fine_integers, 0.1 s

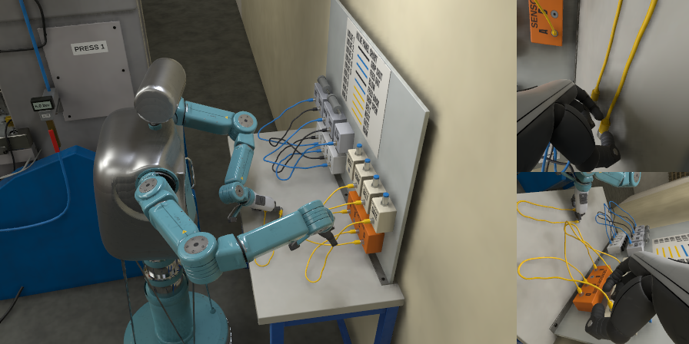R 533 -376 266, 50 0 -87, 0 100 0, 12, tips 17 28 106, 18 66 107, 6 43 74. L 406 53 4, 13 59 -80, -98 21 0, 12, tips 17 -28 106, 17 -66 108, 6 -43 75. Base. Camera 218 -1319 1245, 10 79 -61, 99 -14 -2
53298,-37552,26588,24,26205,20,1157,1721,2811,10637,1769,6589,10714,644,4346,7412,40585,5286,356,-16227,20120,5475,1153,1693,-2802,10649,1735,-6597,10770,615,-4314,7455,0,0,0

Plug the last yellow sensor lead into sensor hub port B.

53302,-37546,26586,24,26204,24,1158,1751,2768,10618,1765,6599,10720,593,4347,7420,40592,5286,-42,-16111,20182,5471,1220,1689,-2705,10598,1715,-6546,10775,611,-4363,7455,3,-7,0
